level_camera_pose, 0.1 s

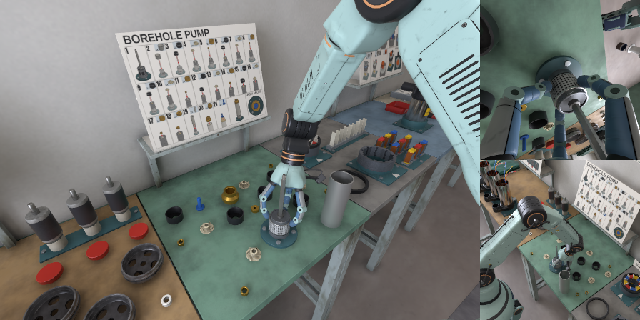R 102 483 457, -16 93 -34, -39 -38 -84, 52, tips 0 -23 147, 35 19 147, -34 19 147. Base. Camera 1336, -2 55 84, 100 3 0
R525621364484593466461462416052t500500500i500500500m500500500 B500500500

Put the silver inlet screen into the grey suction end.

R525621364484593466461463416038i492499499m507499499
